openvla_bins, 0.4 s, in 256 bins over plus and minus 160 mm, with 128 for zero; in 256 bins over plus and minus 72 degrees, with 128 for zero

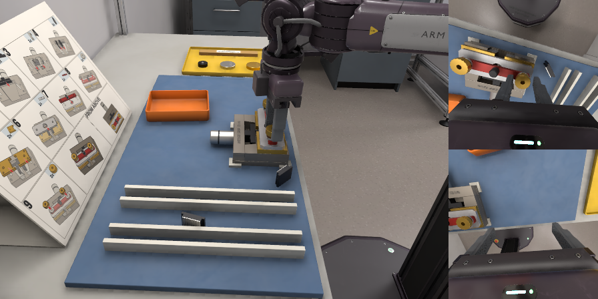R 120 -210 849, -2 81 59, 5 -58 81, 110. L 95 -41 670, -2 81 58, 15 58 -80, 38. Base. Camera 450, 2 -81 -59

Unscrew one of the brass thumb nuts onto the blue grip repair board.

128 128 128 128 128 128 255 128 128 127 126 201 181 88 128 128 128
